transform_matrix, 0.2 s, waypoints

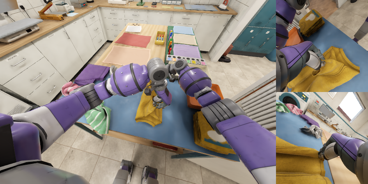R 602 30 33, 11 31 -94, 32 89 33, 0, tips 14 42 125, 21 49 125, 4 52 126, -13 47 122. L 374 -27 62, 3 33 -94, 10 94 33, 0, tips 17 -44 122, 21 -58 125, 4 -54 124, -13 -52 122. Base. Camera 121 16 501, 58 13 -80, 21 -98 0
right matrix: -0.943 0.316 0.105 0.602 0.333 0.891 0.310 0.030 0.004 0.328 -0.945 0.033; gripper: 0.000; thumb: 0.014 0.042 0.125; index: 0.021 0.049 0.125; middle: 0.004 0.052 0.126; ring: -0.013 0.047 0.122
left matrix: -0.995 0.096 0.035 0.374 0.102 0.938 0.330 -0.027 -0.001 0.332 -0.943 0.062; gripper: 0.000; thumb: 0.017 -0.044 0.122; index: 0.021 -0.058 0.125; middle: 0.004 -0.054 0.124; ring: -0.013 -0.052 0.122
base: 0.000 0.000 0.000

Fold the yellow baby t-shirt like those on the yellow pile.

right matrix: -0.949 0.295 0.111 0.601 0.315 0.886 0.340 0.027 0.002 0.357 -0.934 0.028; thumb: 0.017 0.061 0.117; index: 0.019 0.039 0.121; middle: 0.005 0.046 0.123; ring: -0.013 0.048 0.122
left matrix: -0.992 0.116 0.045 0.374 0.124 0.926 0.355 -0.037 -0.001 0.358 -0.934 0.048; thumb: 0.016 -0.053 0.118; index: 0.021 -0.049 0.122; middle: 0.005 -0.052 0.123
